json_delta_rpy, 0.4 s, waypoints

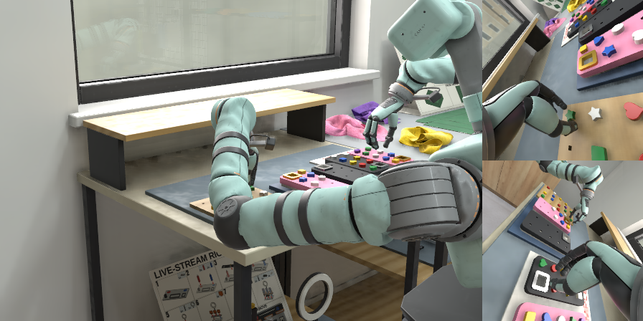R 517 -314 86, 1 2 -100, 49 87 2, 15, tips 12 25 104, 18 53 105, 3 53 106. L 659 11 32, 1 -1 -100, -48 88 -2, 15, tips 12 -20 105, 13 -59 105, 5 -36 62. Base. Camera -217 1031 479, 64 -72 -28, -75 -66 0

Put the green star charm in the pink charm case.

{"right": {"position": {"x": 0.0, "y": -0.1, "z": -0.3}, "grip": 0.20, "thumb": {"thumb_x": -0.2, "thumb_y": 0.0, "thumb_z": 0.0}, "index": {"index_x": 0.0, "index_y": -0.6, "index_z": -0.2}, "middle": {"middle_x": 0.0, "middle_y": 0.0, "middle_z": -0.4}}, "left": {"position": {"x": 0.6, "y": -0.1, "z": -1.6}, "grip": 0.04, "thumb": {"thumb_x": 0.1, "thumb_y": -9.5, "thumb_z": 0.1}, "index": {"index_x": 0.1, "index_y": 7.8, "index_z": 0.1}, "middle": {"middle_x": -0.1, "middle_y": -0.2, "middle_z": 0.3}}, "base": {"forward": 0.1, "left": -0.1, "turn_left": 0.0}}
